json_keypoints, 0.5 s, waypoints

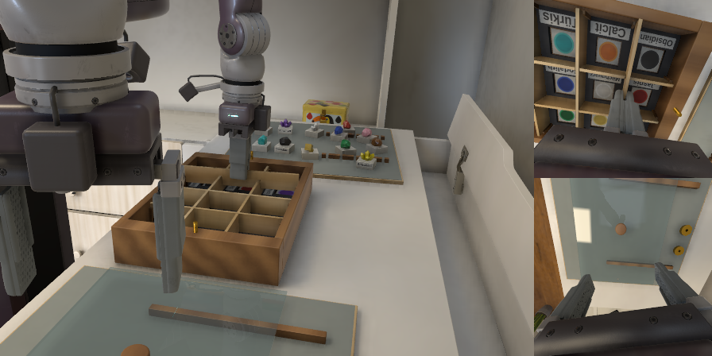R 341 -480 172, 0 0 -100, 96 27 0, 94. L 312 9 65, -3 0 -100, 0 100 0, 3. Base. Camera 519 -747 361, -19 91 -37, 98 22 2
{"right": {"points": [341.0, -480.3, 291.6, 286.5, -495.7, 171.4, 396.3, -464.9, 171.8]}, "left": {"points": [314.9, 8.6, 184.7, 311.6, 19.9, 64.7, 311.5, -2.8, 64.7]}, "base": [0.0, 0.0, 0.000]}

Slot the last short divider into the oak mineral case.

{"right": {"points": [341.0, -480.2, 291.5, 286.6, -495.6, 171.3, 396.3, -464.8, 171.7]}, "left": {"points": [314.7, 8.3, 174.2, 311.5, 18.3, 54.2, 311.4, -1.7, 54.2]}, "base": [0.1, 0.0, 0.000]}
